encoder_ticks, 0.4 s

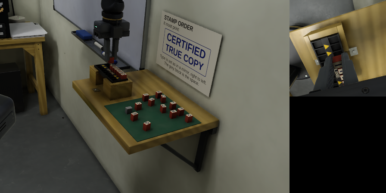R joints 36 45 78 0 58 -72, 468 -295 933, -1 0 -100, 60 -80 0, 16. Torso joints 528. Base. Camera -500 -464 1304, 88 3 -47, 9 -99 9
2455,2560,2930,2045,2705,1223,16,528,0,0,2048

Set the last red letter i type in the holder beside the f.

2455,2570,2934,2046,2690,1224,0,528,0,0,2048
